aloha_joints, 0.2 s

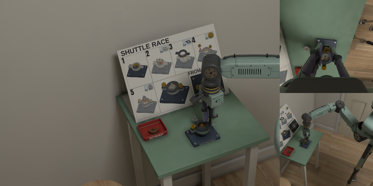R joints 21 105 -90 99 105 -88 144, 675 252 78, 0 0 -100, -92 -40 0, 24. Torso joints 618. Base. Camera -592 478 1304, 77 2 -64, -5 -99 -9
[0.367, 1.828, -1.568, 1.724, 1.825, -1.536, 2.511, 0.20, 0.618, 0.000, 0.000, 0.000]

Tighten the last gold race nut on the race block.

[0.366, 1.798, -1.542, 1.724, 1.799, -1.565, 2.047, 0.20, 0.617, 0.000, 0.000, 0.000]
